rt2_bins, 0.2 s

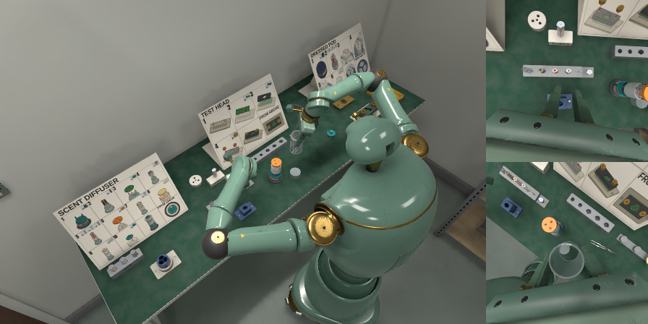R 442 -39 1072, 19 24 -95, 76 -65 -1, 53. L 465 263 1004, 34 -7 -94, -21 -98 0, 24. Base. Camera -145 656 2090, 50 -35 -79, -63 -78 -6

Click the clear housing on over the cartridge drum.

0 136 163 129 129 127 118 177 128 128 128 128 128 128 200 128 128 128
